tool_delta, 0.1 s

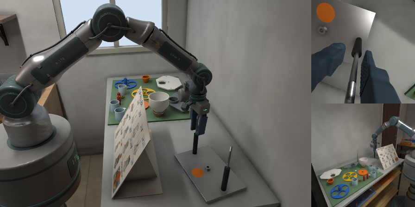R 163 584 826, -1 100 1, -37 -1 93, 32. Base. Camera 733, -1 49 87, 100 1 0

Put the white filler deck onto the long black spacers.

R500500443500500500500 B500500500
